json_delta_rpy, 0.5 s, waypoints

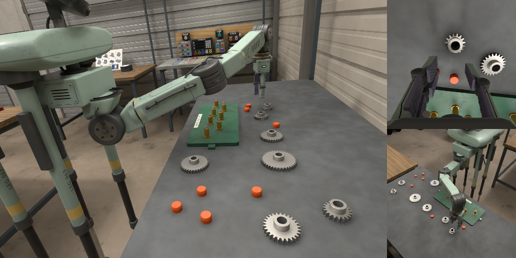R 745 397 83, -1 0 -100, 13 -99 0, 47. Base. Camera 639 -640 387, -19 89 -41, 98 16 -11

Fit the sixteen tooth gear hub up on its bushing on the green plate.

{"arm": {"position": {"x": 31.1, "y": -3.4, "z": -20.6}, "rotation": {"roll": 0.0, "pitch": -0.8, "yaw": 0.0}}, "base": {"forward": 0.1, "left": 0.0, "turn_left": 0.0}}
